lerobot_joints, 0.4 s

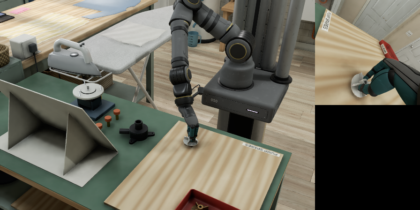R joints 83 53 70 126 -40 21 -38, 429 -29 38, 0 0 -100, 72 69 0, 5, tips 13 27 105, 13 52 106, 5 37 62. Torso joints 575. Base. Camera 1378 355 811, -74 -41 -53, -48 87 1
{"j1.pos": 82.8, "j2.pos": 53.2, "j3.pos": 69.7, "j4.pos": 125.8, "j5.pos": -39.6, "j6.pos": 21.1, "j7.pos": -37.8, "grip.pos": 6, "thumb_x.pos": 12.8, "thumb_y.pos": 26.8, "thumb_z.pos": 105.0, "index_x.pos": 12.9, "index_y.pos": 51.6, "index_z.pos": 105.9, "middle_x.pos": 4.8, "middle_y.pos": 36.6, "middle_z.pos": 62.1, "t1.pos": 575.0, "forward.pos": 0.0, "left.pos": 0.0, "turn_left.pos": 0.0}

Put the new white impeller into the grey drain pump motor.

{"j1.pos": 84.5, "j2.pos": 53.0, "j3.pos": 71.6, "j4.pos": 125.7, "j5.pos": -38.8, "j6.pos": 22.8, "j7.pos": -38.3, "grip.pos": 0, "thumb_x.pos": 13.8, "thumb_y.pos": 38.7, "thumb_z.pos": 101.2, "index_x.pos": 14.9, "index_y.pos": 39.9, "index_z.pos": 102.2, "middle_x.pos": 5.2, "middle_y.pos": 36.7, "middle_z.pos": 57.2, "t1.pos": 575.0, "forward.pos": 0.0, "left.pos": 0.2, "turn_left.pos": 0.0}
